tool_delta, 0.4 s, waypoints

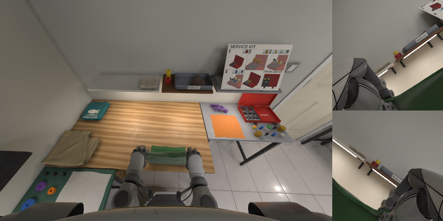R 114 595 225, -1 74 67, -1 -67 74, 0, tips 17 42 135, 25 53 135, 8 55 137, -11 51 132. L -109 594 235, 7 74 67, -7 67 -74, 0, tips 17 -41 135, 25 -52 135, 6 -53 136, -11 -51 131. Base. Head 0 48. Camera 848, 0 74 67, 100 0 0

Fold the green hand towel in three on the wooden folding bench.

R499499500500500500500t507545475i493475486m496483491r500501500 L499501500500500500500t507455475i492524487m500515491r500500500 B500500500
